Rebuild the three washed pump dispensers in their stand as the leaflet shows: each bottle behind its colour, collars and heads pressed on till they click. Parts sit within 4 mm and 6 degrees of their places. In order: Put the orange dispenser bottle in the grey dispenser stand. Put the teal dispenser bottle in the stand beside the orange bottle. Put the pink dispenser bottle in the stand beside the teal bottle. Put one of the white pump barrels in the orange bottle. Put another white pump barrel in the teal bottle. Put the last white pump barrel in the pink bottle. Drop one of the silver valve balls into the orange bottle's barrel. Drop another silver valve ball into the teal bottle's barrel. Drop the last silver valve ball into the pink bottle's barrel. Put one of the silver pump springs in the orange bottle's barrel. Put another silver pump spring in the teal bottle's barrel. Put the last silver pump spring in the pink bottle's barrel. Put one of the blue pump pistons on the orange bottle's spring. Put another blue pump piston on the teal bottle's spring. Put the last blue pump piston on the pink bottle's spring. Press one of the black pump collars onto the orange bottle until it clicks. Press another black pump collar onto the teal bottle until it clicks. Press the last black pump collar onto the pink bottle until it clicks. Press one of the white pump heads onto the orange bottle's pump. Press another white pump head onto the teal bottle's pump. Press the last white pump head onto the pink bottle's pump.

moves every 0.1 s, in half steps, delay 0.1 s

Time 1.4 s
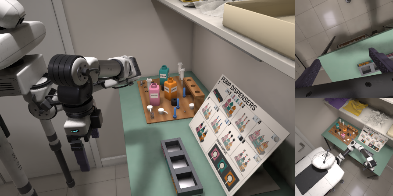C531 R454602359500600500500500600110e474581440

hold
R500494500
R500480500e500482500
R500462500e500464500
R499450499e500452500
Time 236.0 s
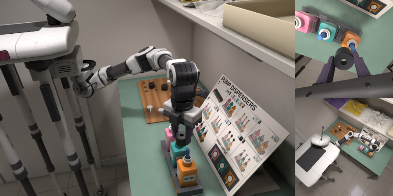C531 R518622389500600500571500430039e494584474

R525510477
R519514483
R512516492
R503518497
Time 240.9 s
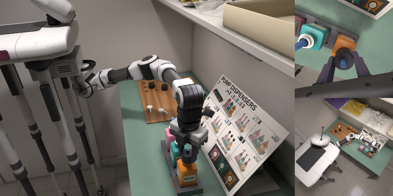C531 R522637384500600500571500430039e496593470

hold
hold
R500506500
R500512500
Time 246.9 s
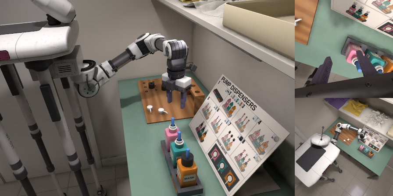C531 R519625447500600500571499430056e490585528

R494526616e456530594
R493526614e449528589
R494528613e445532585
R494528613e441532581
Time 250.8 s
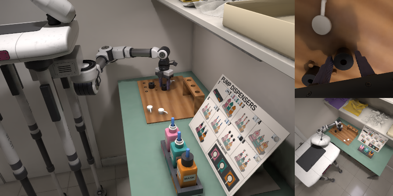C531 R515670565500600500571500430042e426615585

hold
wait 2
R499478496
R501456486e501484499
R501444462e510476496
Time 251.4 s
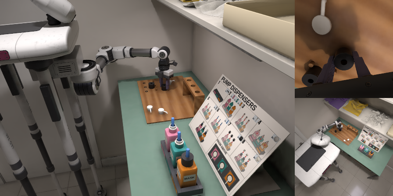C531 R515669565500600500571500430040e426614585

R502448436e517476495
R502452412
R502456398
R503458393
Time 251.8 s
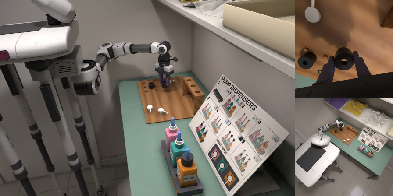C531 R515658554500600500571500430040e430609584

R503460393
R503460393
R501460391
R501460391
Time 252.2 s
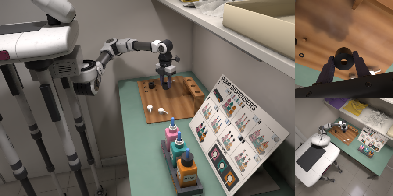C531 R515650532500600501571501430040e439602580

R503460393
R503460393e566470462
R503462393
R503462393
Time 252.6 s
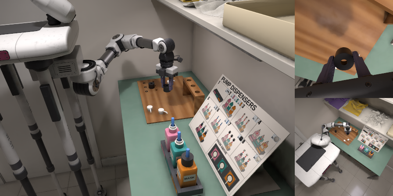C531 R515641510500600501571501430040e452595573

R503460393
R501460391
R501462391
R501466391e563474430
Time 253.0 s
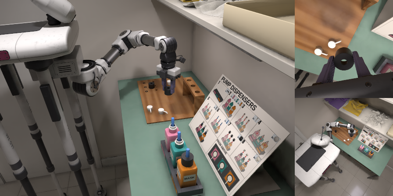C531 R515633488500600501571501430040e465587562

R504468391e573500426
R503470390e572504421
R503472390e561488412
R501474388e549474408
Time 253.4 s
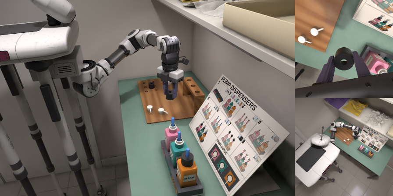C531 R516626462500600500571500430040e482583542

R501476388e551492405
R503478387e555510399
R503482387e546506396
R502484385e531494394
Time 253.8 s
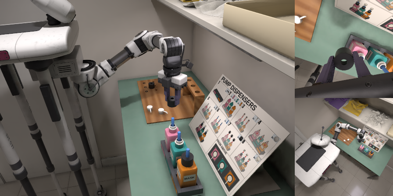C531 R516621442500600500571501430040e490583527

R502486385
R503488387
R503490393
R501504418
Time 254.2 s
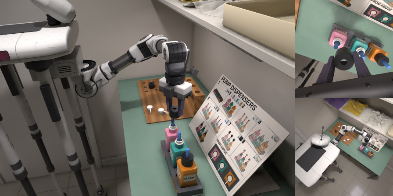C531 R516618419499600501571501430040e495581505

R501518445
R503518476
hold
R500500500
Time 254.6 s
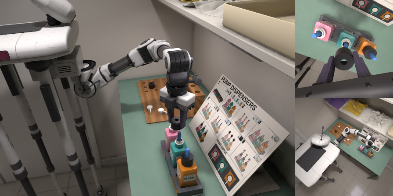C531 R516620406500600500571500430040e496582493

hold
R501502499
R510512502
R515522502
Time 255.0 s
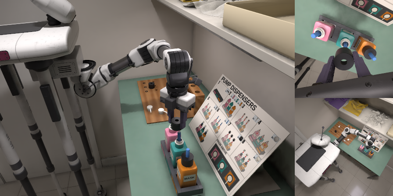C531 R516620406500600500571500430040e496582493

R513526502
R507524502
R503520500
R501520501
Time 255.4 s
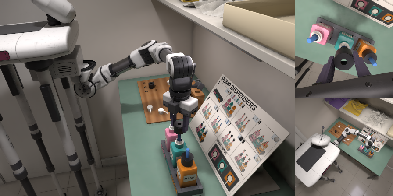C531 R518625406500600500571500430040e497584493

R500520500
R500520500
R499520499
R500522500
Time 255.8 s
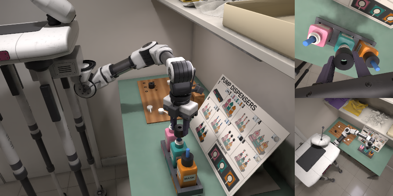C531 R518629406500600500571500430040e497586494

R500520500
R500516500
R500508500
R500506500
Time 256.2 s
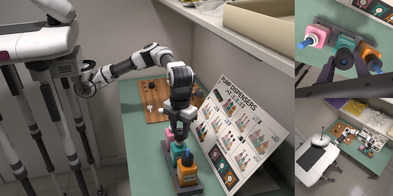C531 R518633406500600500571500430040e498587494

hold
hold
R500502500
R500498500
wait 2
R499502499
R499506499
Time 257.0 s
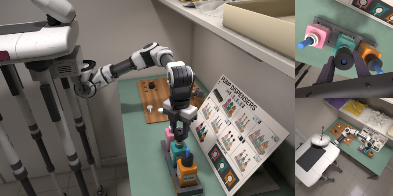C531 R518633406500600500571500430040e498587494

hold
R500504500
hold
hold
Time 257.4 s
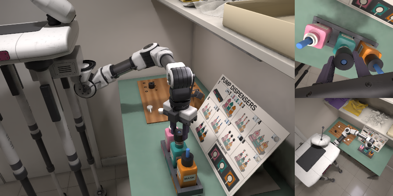C531 R518634406500600500571500430040e498588494

R500508500
R500516500
R501520501
R501516501
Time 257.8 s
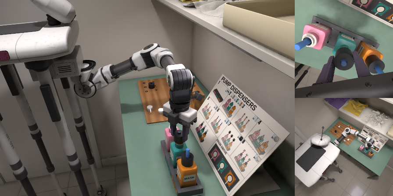C531 R518636406500600500571500430040e499588494

R500514500
R500512500
hold
hold
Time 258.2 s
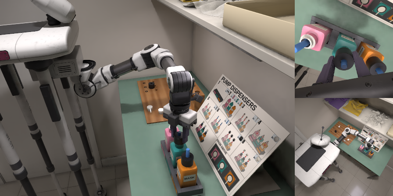C531 R518637406500600499571499430040e499589495

R500504500
R500498500503500500500
R500498497
hold
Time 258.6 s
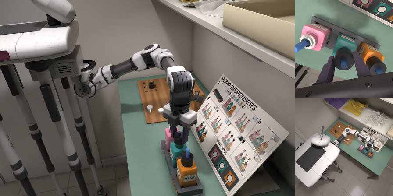C531 R518637406500600500571500430040e499589495

R499506499
R500510500
R500510500
hold
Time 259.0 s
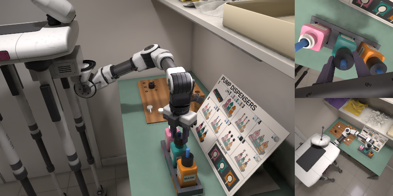C531 R518638406500600500571500430040e499589494

hold
R500502500
R500498500
R501498501
hold
R501502501
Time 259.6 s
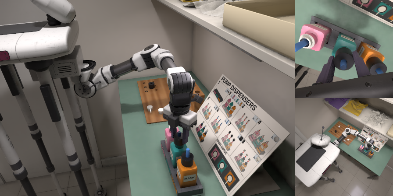C531 R518638406500600500571500430040e499589494

R501506501
hold
R500502500
Re503508500
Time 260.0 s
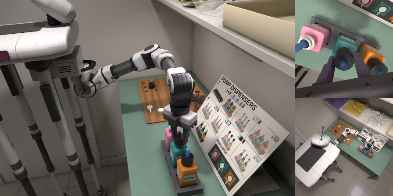C531 R518638406500600500571500430040e499589495

hold
hold
R500510500
R500520500
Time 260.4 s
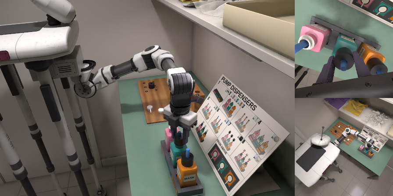C531 R518638406500600500571500430040e499590495

R500526500
R500524500
R499522501
R501526501
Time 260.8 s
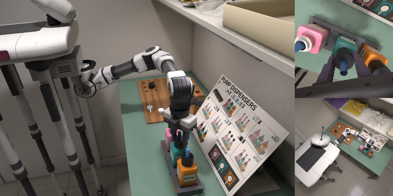C531 R518641406500600500571500430040e500592495

R501528501
hold
hold
hold
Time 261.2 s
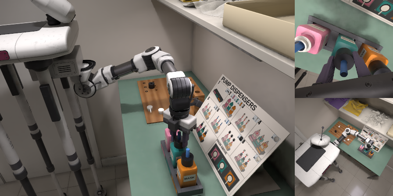C531 R518642406501600500571499430040e500592495

R501512501
R501502501
R501498501
R501494501
hold
